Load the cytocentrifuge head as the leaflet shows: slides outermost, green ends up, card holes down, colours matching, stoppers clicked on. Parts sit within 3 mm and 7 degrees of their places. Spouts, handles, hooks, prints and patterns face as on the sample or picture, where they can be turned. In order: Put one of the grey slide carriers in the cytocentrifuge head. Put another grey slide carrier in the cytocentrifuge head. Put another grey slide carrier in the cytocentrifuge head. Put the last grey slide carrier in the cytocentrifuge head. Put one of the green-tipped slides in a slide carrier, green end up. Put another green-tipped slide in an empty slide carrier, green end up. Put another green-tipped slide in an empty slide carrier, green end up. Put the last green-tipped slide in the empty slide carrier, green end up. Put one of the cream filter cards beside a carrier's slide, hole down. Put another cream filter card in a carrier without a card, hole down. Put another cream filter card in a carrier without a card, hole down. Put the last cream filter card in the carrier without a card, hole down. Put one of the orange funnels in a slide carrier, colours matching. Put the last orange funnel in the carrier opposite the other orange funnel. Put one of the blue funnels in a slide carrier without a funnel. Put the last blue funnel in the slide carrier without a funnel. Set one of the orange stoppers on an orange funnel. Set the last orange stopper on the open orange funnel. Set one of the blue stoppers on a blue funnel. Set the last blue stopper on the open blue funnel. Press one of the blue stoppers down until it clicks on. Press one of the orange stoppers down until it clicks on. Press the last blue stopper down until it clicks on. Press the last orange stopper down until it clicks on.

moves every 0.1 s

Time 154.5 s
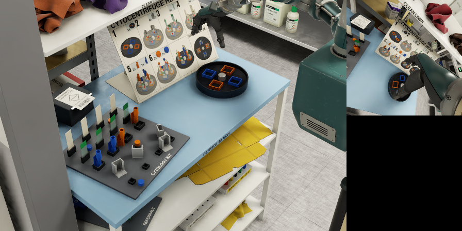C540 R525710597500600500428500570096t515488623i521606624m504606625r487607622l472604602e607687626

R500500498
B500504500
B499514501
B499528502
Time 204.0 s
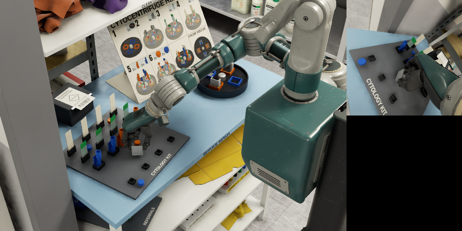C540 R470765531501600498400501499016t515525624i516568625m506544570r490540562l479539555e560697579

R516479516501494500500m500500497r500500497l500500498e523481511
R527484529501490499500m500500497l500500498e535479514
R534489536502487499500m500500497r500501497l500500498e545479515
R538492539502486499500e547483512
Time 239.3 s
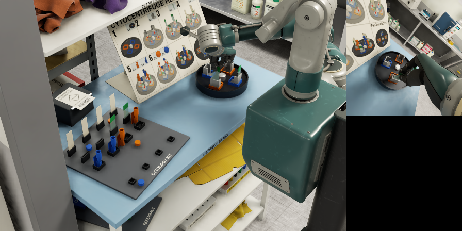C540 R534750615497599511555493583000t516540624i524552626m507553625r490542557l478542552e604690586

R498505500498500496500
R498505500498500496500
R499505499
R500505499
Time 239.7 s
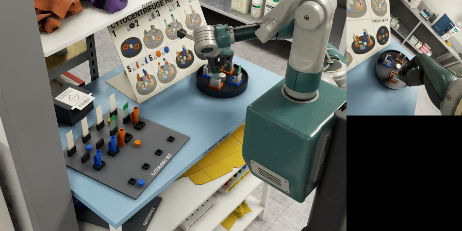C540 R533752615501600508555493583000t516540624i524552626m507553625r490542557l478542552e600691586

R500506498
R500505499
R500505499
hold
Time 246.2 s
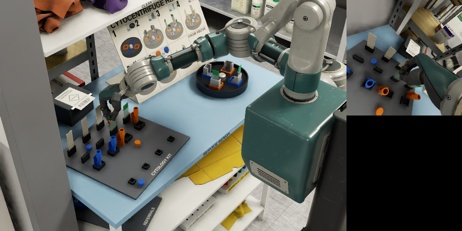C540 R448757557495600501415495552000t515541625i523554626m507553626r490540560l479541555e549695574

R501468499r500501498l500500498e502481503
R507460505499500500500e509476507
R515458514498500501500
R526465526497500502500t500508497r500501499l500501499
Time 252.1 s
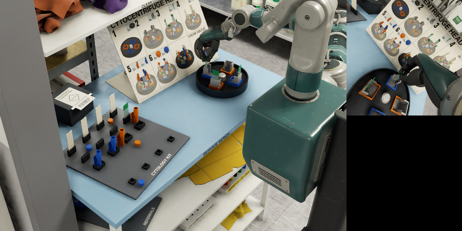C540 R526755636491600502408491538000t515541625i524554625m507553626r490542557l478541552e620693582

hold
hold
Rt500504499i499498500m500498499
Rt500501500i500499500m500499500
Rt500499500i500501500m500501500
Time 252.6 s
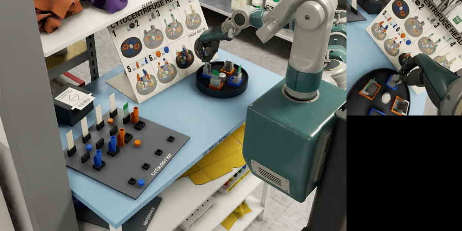C540 R526755636491600502408491538000t515540625i524554625m507553626r490542557l478541552e620693582

Rt500499500i500502500m500502500
Rt500498500i500503500m500503500
Rt500497500i500503500m500503500
Rt500494500i500505500m500506500r500500502l500499502
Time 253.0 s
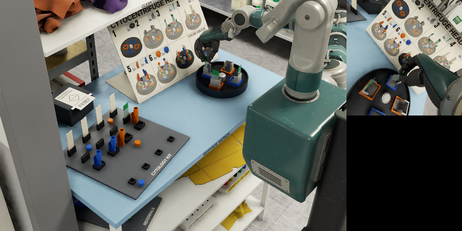C540 R526755636491600502408491538003t515538625i524556625m507555626r490542557l478541552e620693582

Ri500503500l500499504
Rt500497499r500498506
Rl500500503
Rr500500503
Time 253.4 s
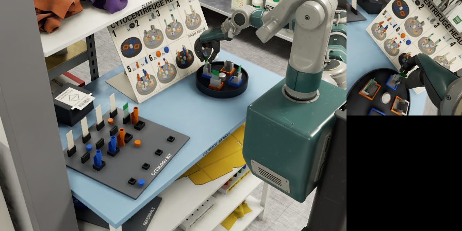C540 R526755636491600502408491538012t515533624i524560625m507561626r490541563l478540556e620693582

Rr500500502l500500502
R500498499r500500502
R500497499
R500491498r500499502l501499502
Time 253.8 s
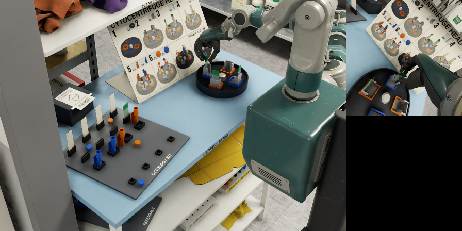C540 R526755636491600502408491538012t515533624i524560625m507561626r490541565l478540558e620693582

R500480498
R494474493
R481478481500501500500e494491503
R468488469500502499500
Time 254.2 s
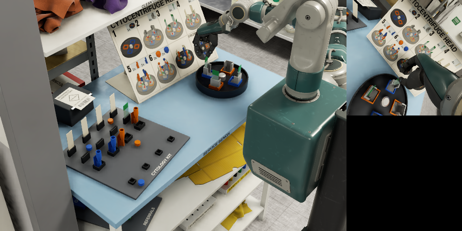C540 R522747632491600501408491539012t515533624i524560625m507561626r490540566l479539560e620691582

R460494462500503499500
R458498460500503499500
R457500459499503500500
R457501459499503500500e472500506
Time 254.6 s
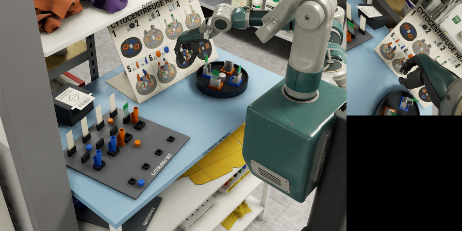C540 R505746617492600501410492542012t515533624i524560625m507561626r490540566l479539560e612690585

R457501458e467499506
R458500459500502499500e464499505
R458501459500503499500
R457500459500503499500
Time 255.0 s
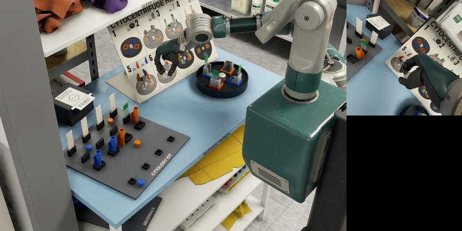C540 R488747601494600501411494546012t515533624i524560625m507561626r490540566l479539560e598690587

R458501459500503500500
R458501459499503500500e455504497
R458503459499503500500e455501495
R458503459500502499500
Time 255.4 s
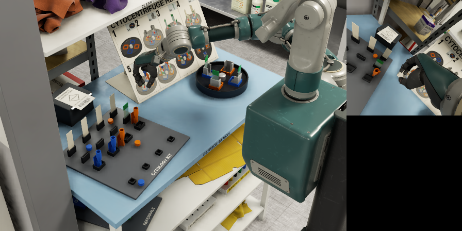C540 R471748585494600501413495549012t515533624i524560625m507561626r490540566l479539560e580691586

R460505460500502499500
R465505465500502500500
R474509473500502500500
R484510483
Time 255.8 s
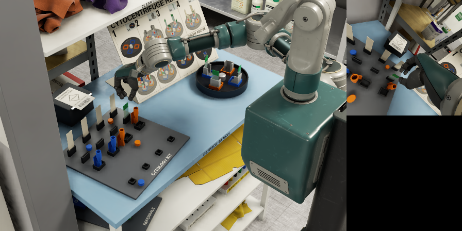C540 R458751573495600501414496551012t515533624i524560625m507561626r490540566l479539560e564694582

R493509492500501500500
R498507498
R500504499
R501502498
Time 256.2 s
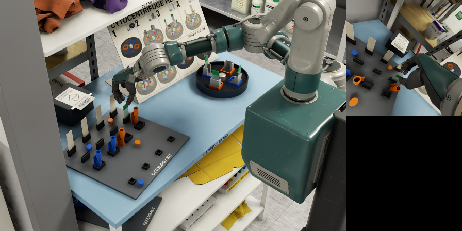C540 R457753572495600501415495552012t515533624i524560625m507561626r490540566l479539560e561696580

hold
hold
R500500499
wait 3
R500507498t500504500i500495500m499494499
R500514499
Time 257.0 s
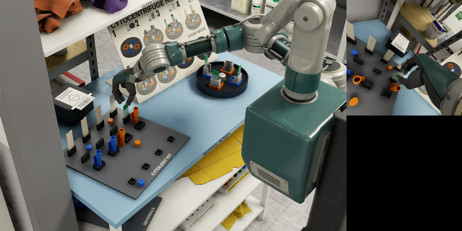C540 R457754572495600501415495552010t515534624i524559625m507560626r490540566l479539560e561696580

R500516499t500504500i499495500m500494500e497506498
R500511499t500504500i499494500m500495500
Rt500504500m500495500
Rt500504500
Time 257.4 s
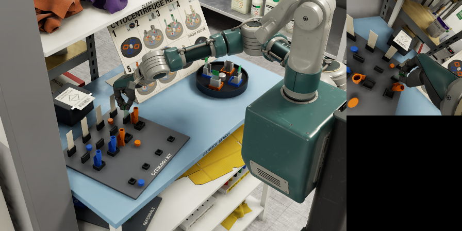C540 R457759572495600501415495552000t515538624i524552626m506552625r490540566l479539560e561698580

Rt500503499i500498499m500499499r500500499l500500499
Rt500507497i499496498m500498498r500500497l500500497
hold
R500497499t501508498i499495499m500496499r500500497l501500497
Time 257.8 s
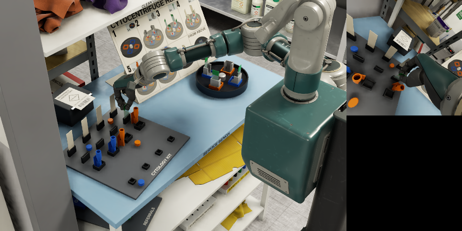C540 R457759572495600501415495552000t515539624i524552625m507552625r491540564l479539557e561698580

R500492499t501507498i499496499r500500497
R500483499m499496498r500500497l501501498
R500474498m499496498r500500497l500500498
R507469503499504500500
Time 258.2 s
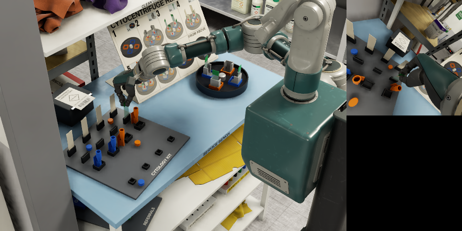C540 R457754572495600501415495552000t515538625i523549625m506551625r491540561l479540555e561696580

R519471512498510501500i500499499r499501498l500500498
R531479522498515502500e527490510
R538487528498518502500e534491511
R541492529498519502500r500501499l500501499
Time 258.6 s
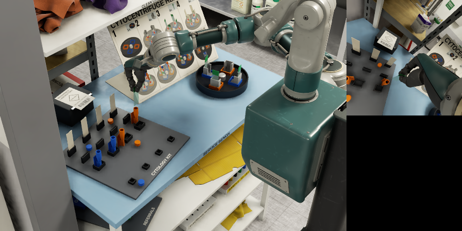C540 R468745580493600499425495566000t515538625i523549625m506551625r490540559l479540553e571691584

R542495529498519502500
R542495530498519503500
R543497530498519503500r500502499
R543497530498519503500e535499502
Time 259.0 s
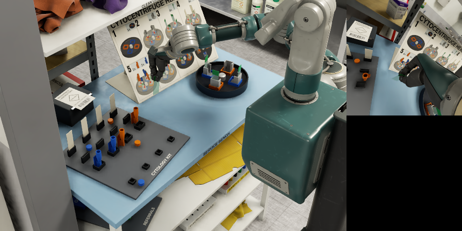C540 R484743592488599499446495584000t515538625i523549625m506551625r490542558l478541552e586692587

R542497530499519503500e535496501
R542497529499519503500
R542497529499519503500
R543496530499520503500
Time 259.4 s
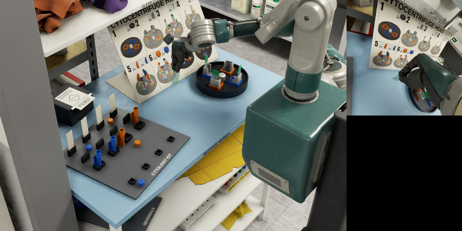C540 R501742605483599500470495595000t515538625i523549625m506551625r490543557l478541552e600691586

R542497530499520503500
R542497529500519503500e530498495
R542497529500519503500e529497494
R543496529501519504500e526495494
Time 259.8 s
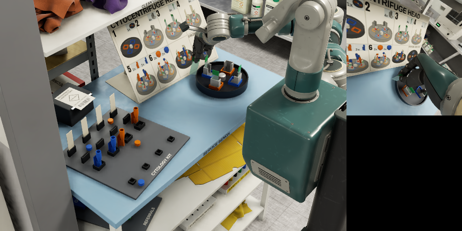C540 R518741617479598505497495600000t515538625i523549625m506551625r490543557l478541552e612690584

R543497529501519504500
R542497529501519504500t502509497i500501500
R542497529501520503500
R542499528501519503500
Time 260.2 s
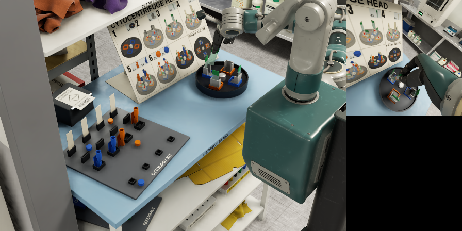C540 R535740630476596511524495597000t515538624i523549625m506551625r490543557l478541552e622689582

R541500527501518503500
R535502523501516503500
R526506517502513502500
R515508510502508501500
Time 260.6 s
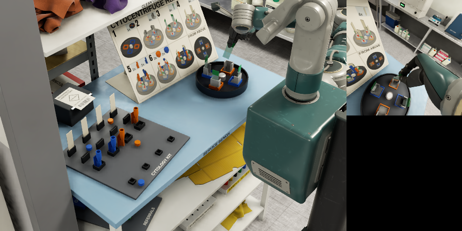C540 R549741640475595518545495589000t515538624i523549625m506551625r490543557l478541552e628690579

R507508504501504500500
R501506500
R499503498
R499501498
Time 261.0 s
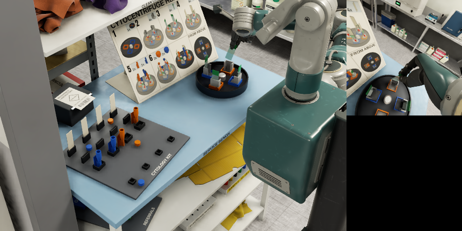C540 R550744642476595520548494587000t515538624i523549625m506551625r490543557l478541552e627691579

hold
hold
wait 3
R501500499499502501500
R502501500497505503500
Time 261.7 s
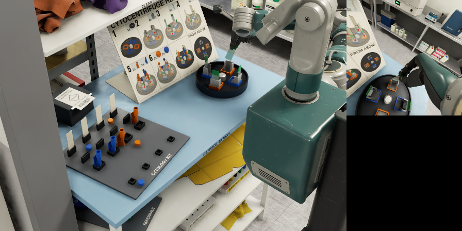C540 R551744642475595519550495587000t515538624i523549625m506551625r490543557l478541552e627691579

R502502500496506504500
R501503499
R502503499
R503502500
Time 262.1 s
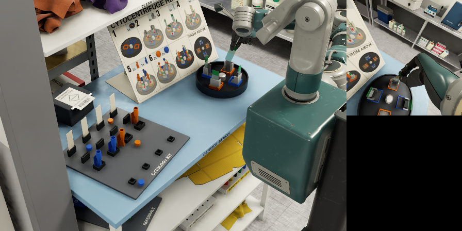C540 R551746642473595517554500584000t515538624i523549625m506551625r490543557l478541552e627691579

R504501500
R503501498500500499500
R501500497499500497500
R499500498498500495500
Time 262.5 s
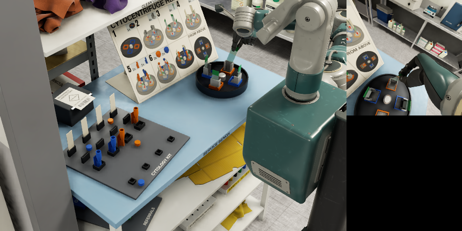C540 R552746642475595517554499584000t515538624i523549625m506551625r490543557l478541552e627691579

R497501499497500494500e488498505
R495502500497500494500
R494502501497500494500
R494503501497500494500
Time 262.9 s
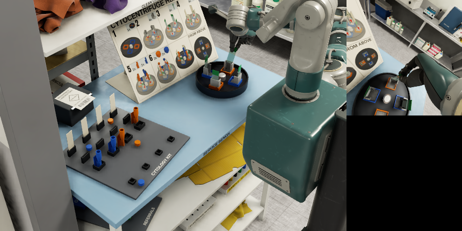C540 R551748643484598512553498585000t515538624i523549625m506551625r490543557l478541552e622691581

R495503501497500494500
R495503500497500494500
R496503500497500494500
R496503500497500494500
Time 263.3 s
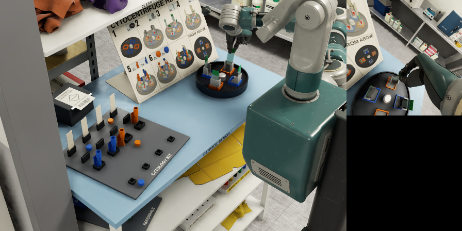C540 R549749643492599508553498585000t515538624i523549625m506551625r490543557l478541552e616691583

R496504501497500494500
R496504500498500495500
R497505500498500496500
R499505499
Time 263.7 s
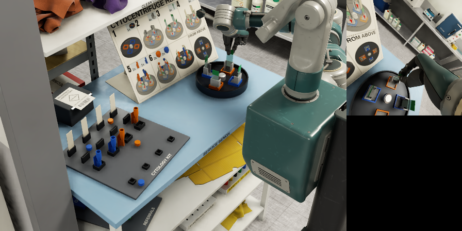C540 R548751644499600504553497585000t515538624i523549625m506551625r490543557l478541552e611692585

R500505499
R500505498
R500505499
R500505499
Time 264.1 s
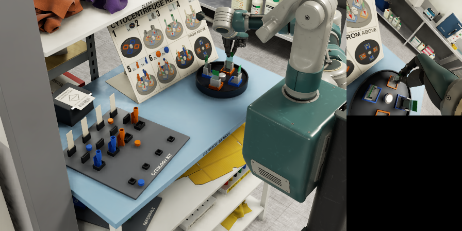C540 R548754644499600504553497585000t515538624i523549625m506551625r490543557l478541552e610693585

R500503499
hold
hold
Rt501507498m500497499
Rt500502499m500499499
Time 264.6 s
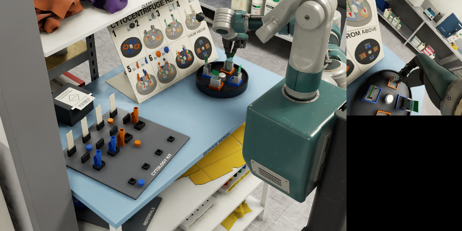C540 R548755644499600504553497585000t515538624i523549625m506551625r490543557l478541552e610693585

Rt500499500i500501500m500501500
Rt500499500i500502501
Rt500499500i500504501m500502500
Rt500498500i501506502m500503500
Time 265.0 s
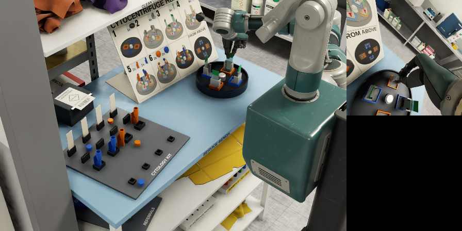C540 R548755644499600504553497585001t515535625i523550626m506553625r490543557l478541552e610693585

Rt501495500i501510502m500507500r500499501l500500501
Ri501512501m500507500r500498504
Rt500499500i501511500r500499504l501497503
Rt500502500i500503498r500499503l501498505
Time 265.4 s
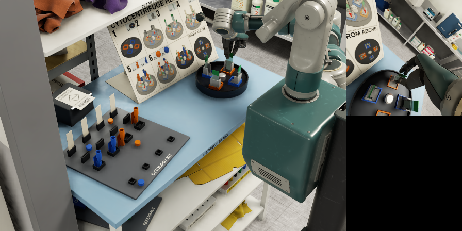C540 R548755644499600504553497585014t515531625i524560627m506560625r490541560l478540554e610693585

Rr500500502
Rr500500502
Rr500500502l500500502
R500498498r500500502
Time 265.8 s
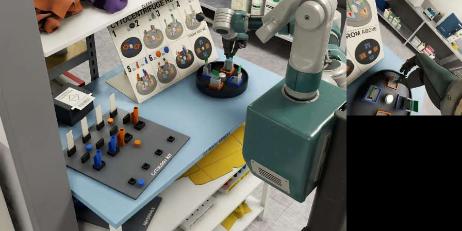C540 R548755644499600504553497585012t515533625i523560626m506561625r490541564l479539558e610693585

R500494498r500500502
R500484498l500500501
R498476497500499500500r500499501
R486476490500493499500r500499501e498491501
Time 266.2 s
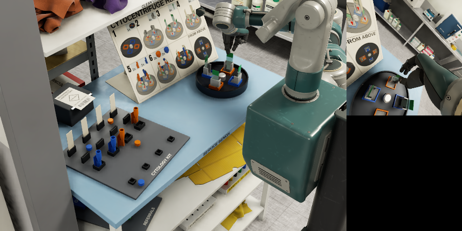C540 R547748644499600504552497585012t515534625i523560626m506561625r490540565l478539560e611692585

R472482481500487499500e493491502
R460489474501482499500
R456494471501481500500
R455497470500480500500
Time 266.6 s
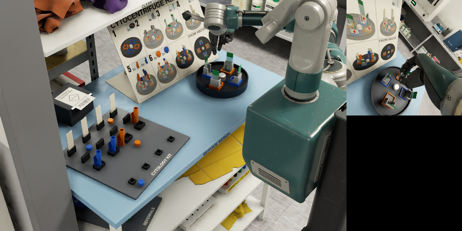C540 R532744634498600505530496595012t515534625i523560626m506561625r490540566l478539560e607690586

R454498470500480500500
R454498470500479500500
R454499469500479500500e478499502
R454498469500480500500
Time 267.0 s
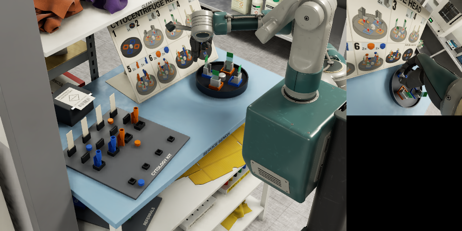C540 R513744622498600504502496600012t515534625i523560626m506561625r490540566l478539560e599690587

R454498469501480500500
R454498470501480500500
R455499470500480500500
R455499470500480500500e472500498
